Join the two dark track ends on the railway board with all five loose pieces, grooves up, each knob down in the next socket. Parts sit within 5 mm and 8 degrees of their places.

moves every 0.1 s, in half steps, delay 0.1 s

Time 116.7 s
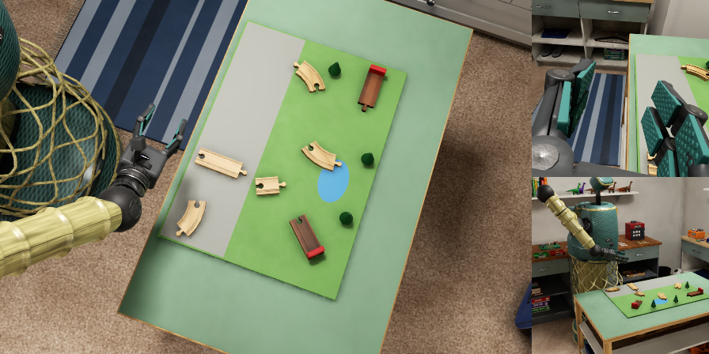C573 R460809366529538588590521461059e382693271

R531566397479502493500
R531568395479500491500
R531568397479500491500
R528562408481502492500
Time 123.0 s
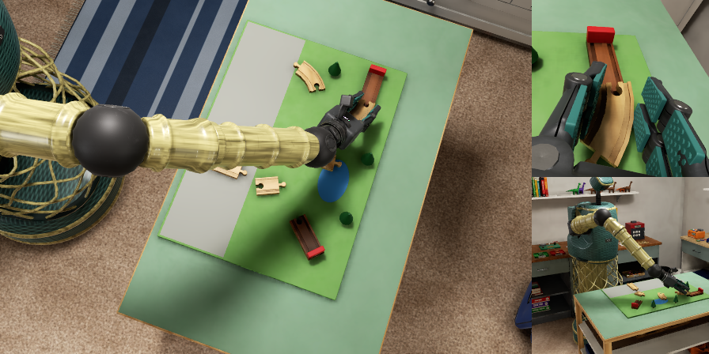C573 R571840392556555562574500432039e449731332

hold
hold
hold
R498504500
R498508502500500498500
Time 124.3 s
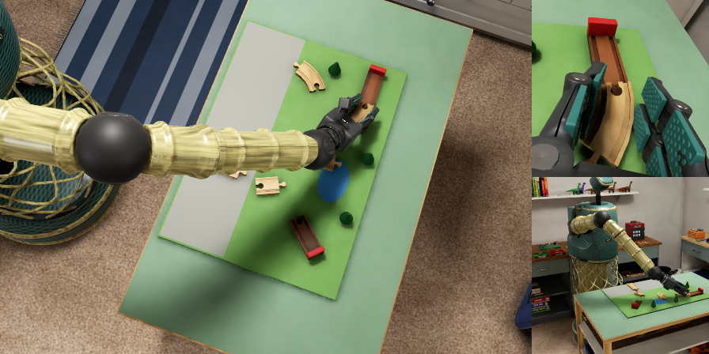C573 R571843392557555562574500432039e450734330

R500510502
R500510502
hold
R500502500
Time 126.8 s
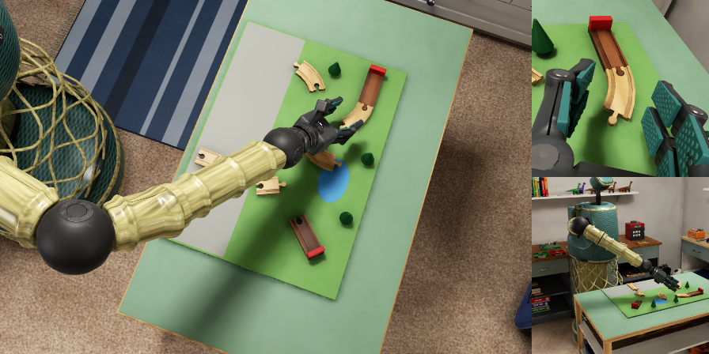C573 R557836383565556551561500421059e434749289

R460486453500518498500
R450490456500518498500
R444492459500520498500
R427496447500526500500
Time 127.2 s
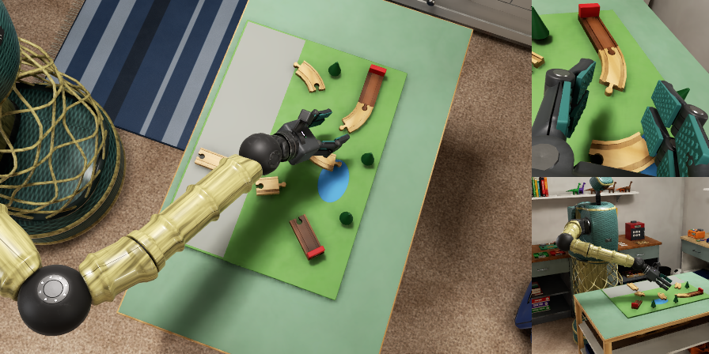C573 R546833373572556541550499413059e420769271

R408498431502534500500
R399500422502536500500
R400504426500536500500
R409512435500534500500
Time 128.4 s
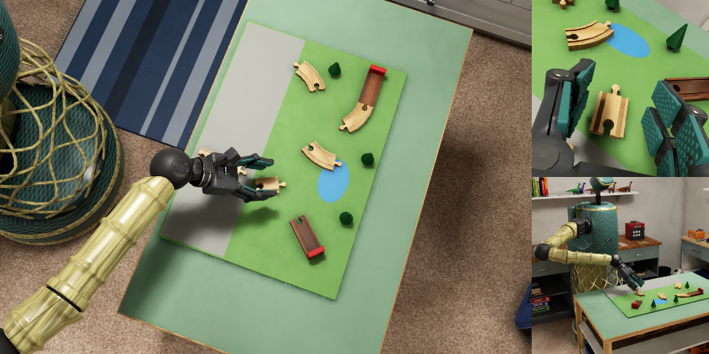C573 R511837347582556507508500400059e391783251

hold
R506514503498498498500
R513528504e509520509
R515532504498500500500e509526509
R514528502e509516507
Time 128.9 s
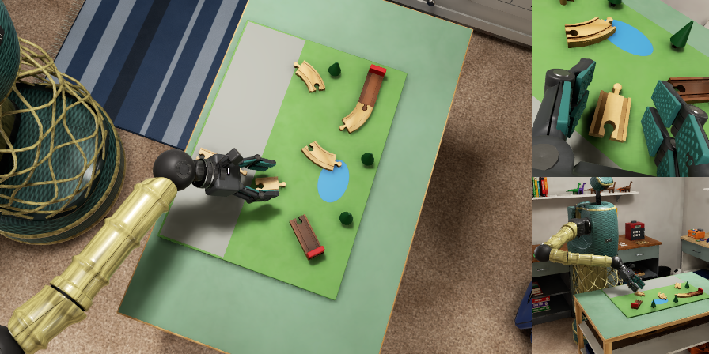C573 R514842348583556507509499400059e393787252

R510522501e507510505
R504514501
R502506502
hold
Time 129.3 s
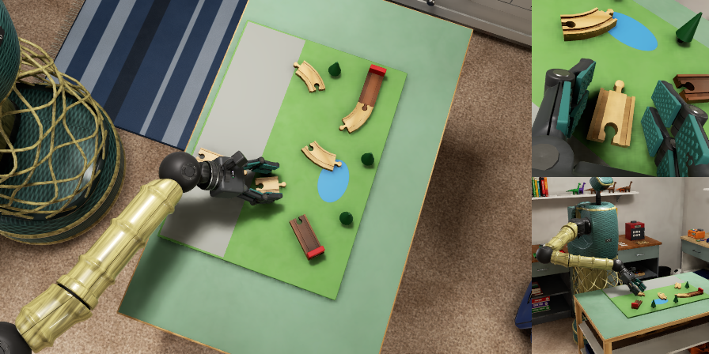C573 R515845348583556507509499400060e394788253

hold
R500500502500500500470
hold
hold
hold
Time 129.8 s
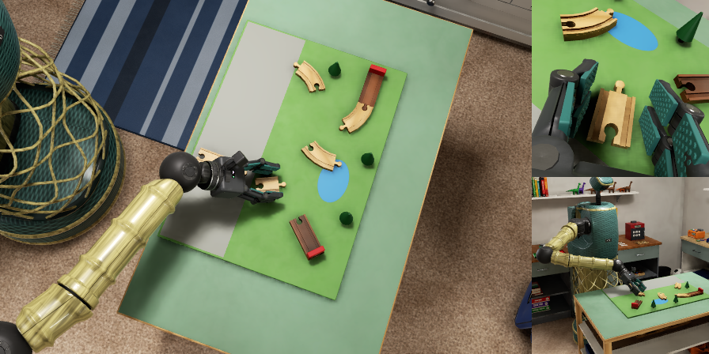C573 R515845348583556507509499400039e394788253

hold
hold
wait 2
R498484500
R500470500500502500500
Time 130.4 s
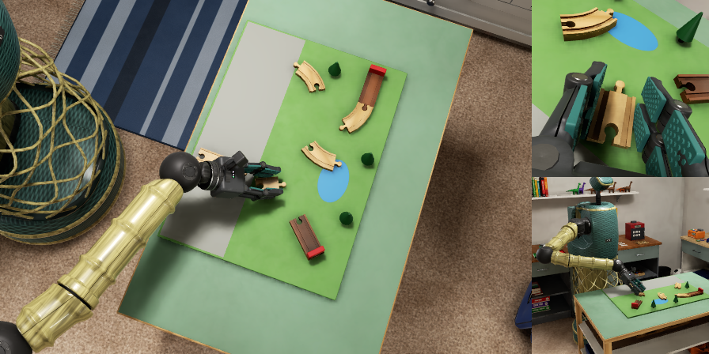C573 R515845348583556507509499400039e394788253

R504462498500510500500
R509462493500522500500
R517466488500536500500
R520474483500548500500
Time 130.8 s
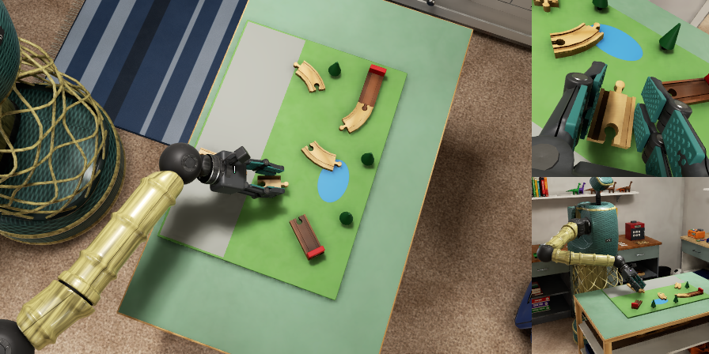C573 R517837346583556494494499400039e398785255

R524482481500558500500
R525488479500562500500e572522559
R525494479500562500500
R523500477500564500500
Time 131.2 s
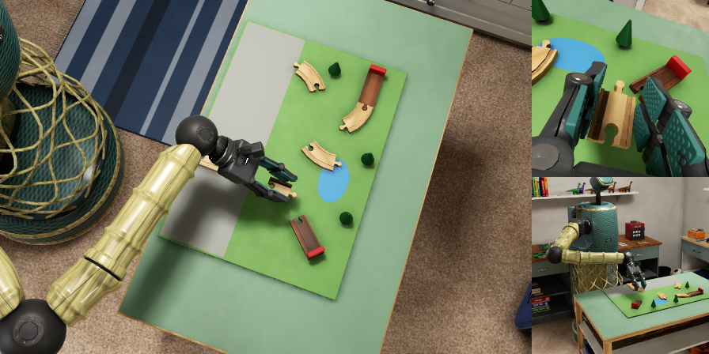C573 R522834341573556461453500412039e412789266

R523502479498564500500
R524506481498562500500
R520514481500558500500
R516518484500550500500
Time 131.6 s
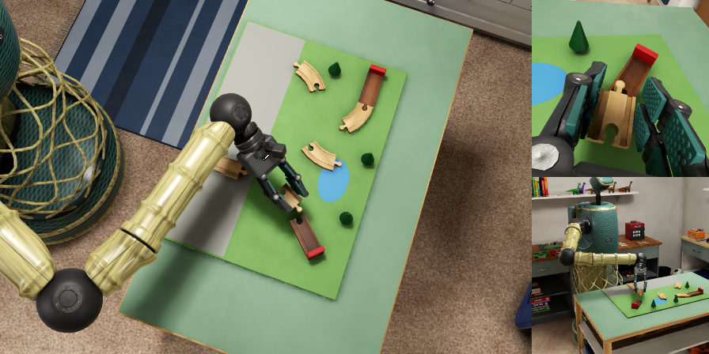C573 R527835337553556436423500436039e423791277

R513520488500536500500
R509518493498526500500
R503514496
R500510500500504500500
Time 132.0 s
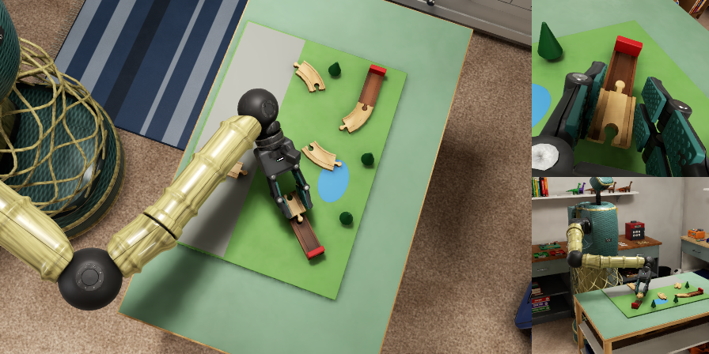C573 R529839334535556425409499457039e430795287

R500506500
hold
hold
hold
R498500500
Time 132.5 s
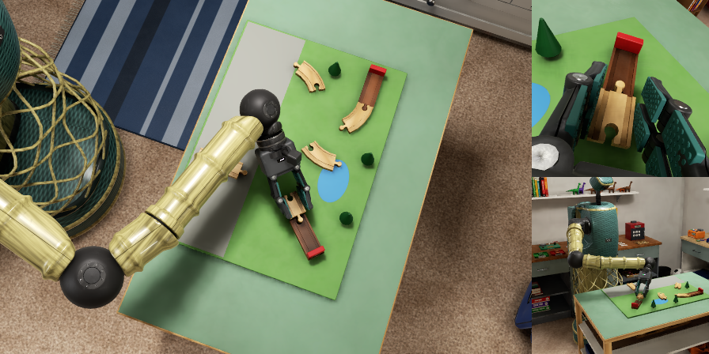C573 R529840334535556425409500458039e431796288

R498504500498500500500
R498508500
R500510502498500502500
R500510502
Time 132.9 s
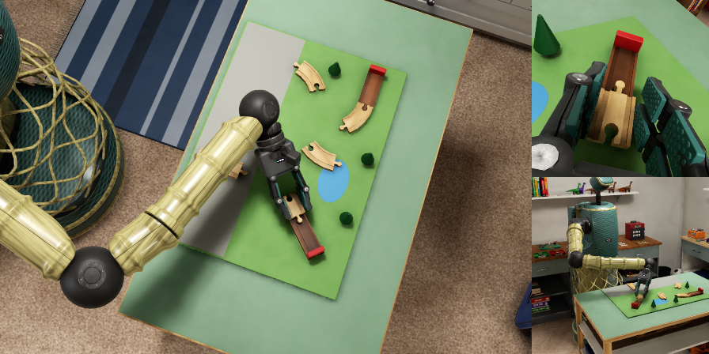C573 R529841334535555424409499458039e431797288

R500508502
R500506500
R498502500
R498502500
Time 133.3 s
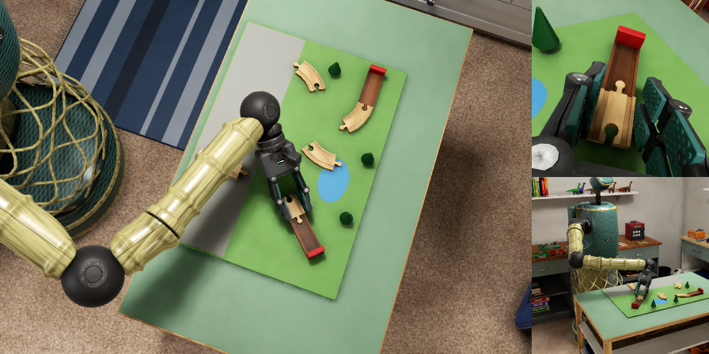C573 R529843334534555424409498458039e431797288

R498504500
R500506500
R500508502
R500508502
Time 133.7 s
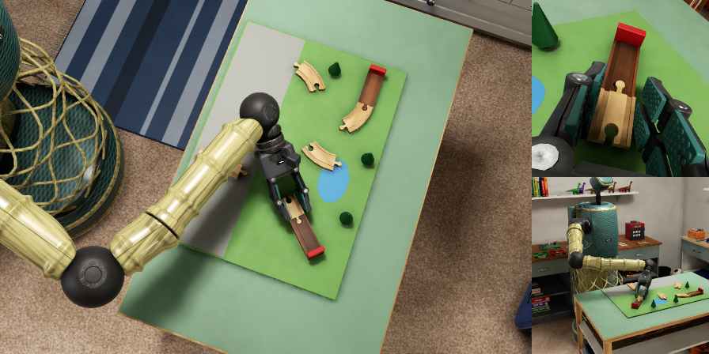C573 R529844334534555424409498458039e431798289

R500506502
hold
hold
R500502500500500500515
hold
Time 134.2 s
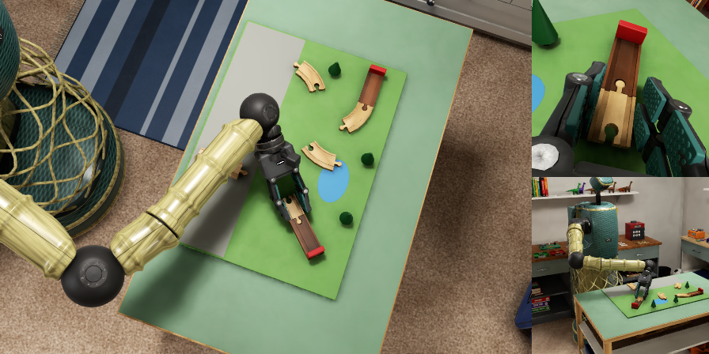C573 R529845334534555424409498458039e431798289

hold
hold
R500492502
R500482502
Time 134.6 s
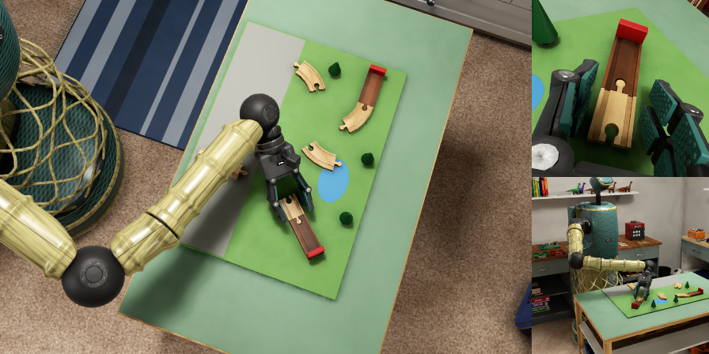C573 R529845334534555424409498458054e431798289

R501470508500496500506
R510464529500488500500e506486503
R521464556500478498500e511486511
R536470588500464498500e521482523
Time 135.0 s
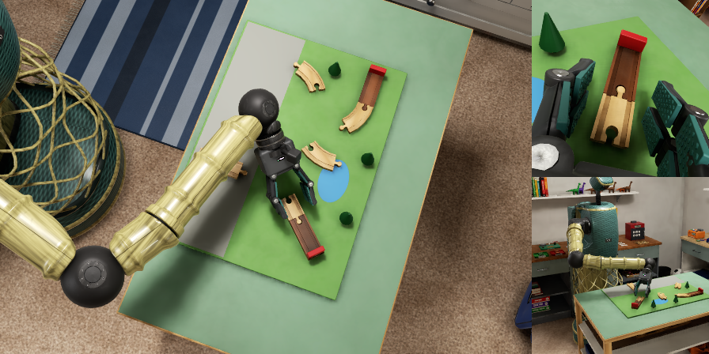C573 R530840336537555425411498454060e431796289

R544478609500454498500e524482529
R543490611500452498500e522488529
R539502598500458498500e517496526
R530510573500468498500
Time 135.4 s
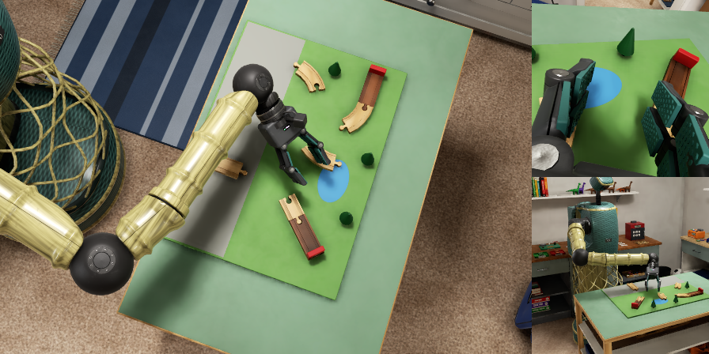C573 R538835357558555440428499430060e436793294

R518512548502478498500
R509506523502488500500
hold
R500500500
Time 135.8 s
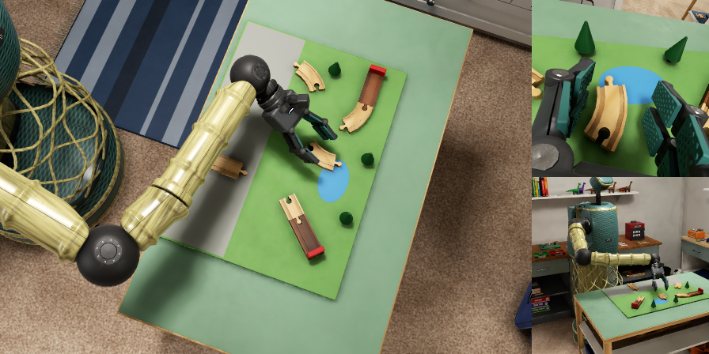C573 R543837368568555451441500419060e438793298

hold
hold
R506510497498500500500
R509522493496500499500
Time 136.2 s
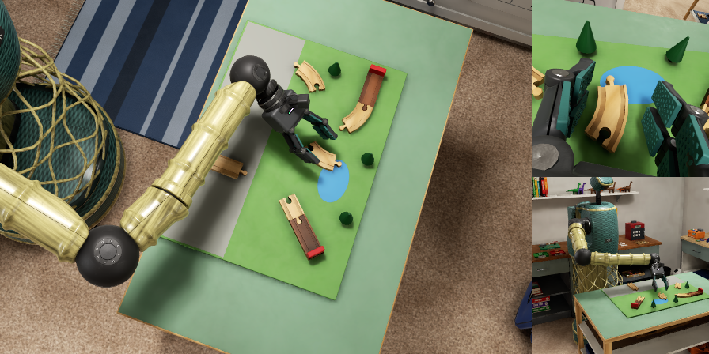C573 R543838368568554451441499419060e438793298

R511530493
R511528493
R509520493
R505514495
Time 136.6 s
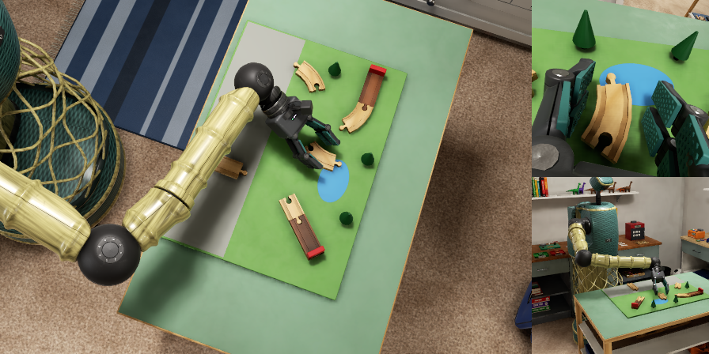C573 R546843366568553450441499419060e438795298

hold
hold
R500500502500500500470
hold
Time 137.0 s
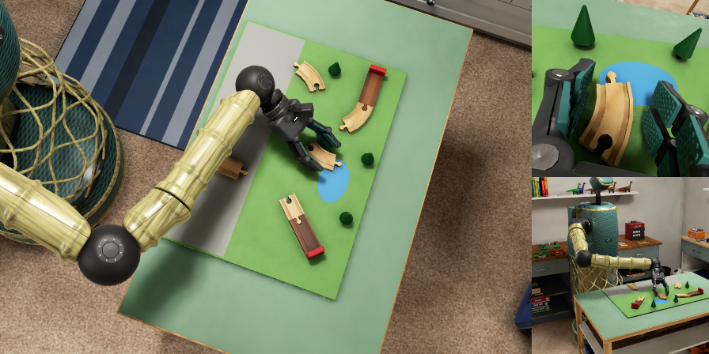C573 R546845366568553450441499419060e438796298

hold
R498498500
hold
hold
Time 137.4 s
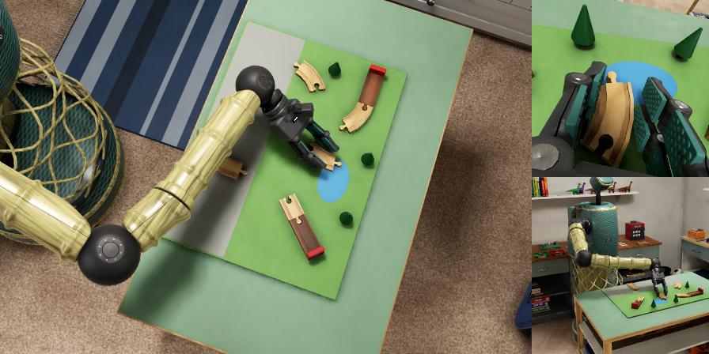C573 R546845366568553450441499419039e438796298

hold
R500486500
R498472500500502500500
R491462495500510500500
R482462488500520500500
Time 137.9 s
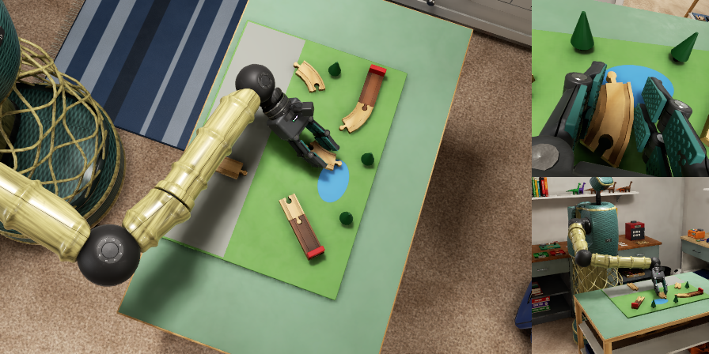C573 R546842366568553450441499419039e438794298

R473468479500534500500
R464474474500544500500
R456482471500552500500
R454490470500554502500e516496528
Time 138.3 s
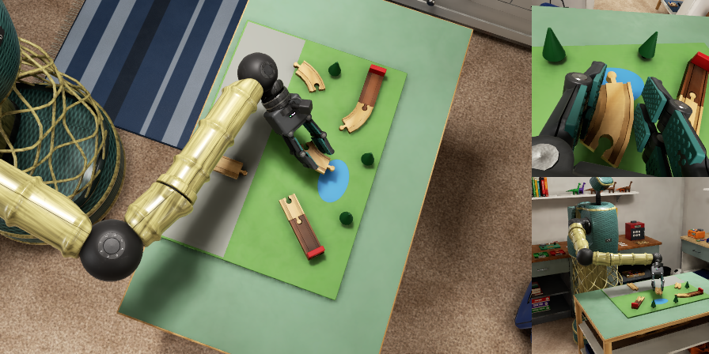C573 R539834361553554434422500438039e440793302

R458498473500550502500e521450523
R465502478500544500500e530396526
R465504478500542500500e528382529
R463508477502542500500e522398531
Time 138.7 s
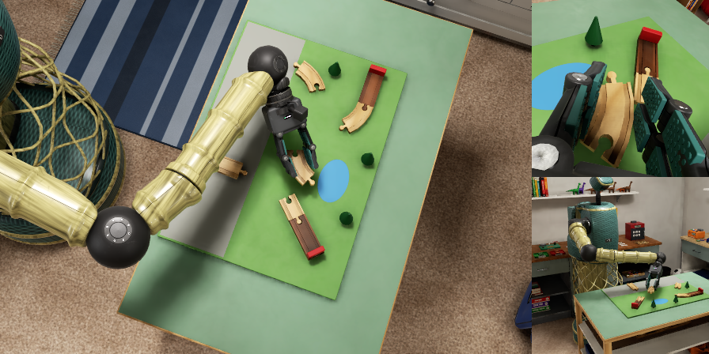C573 R531834355528553420405500468039e446777308

R465514476504540501500
R473518481502534502500e513448525
R480522488500522500500e512458527
R492512497500512498500e506468517
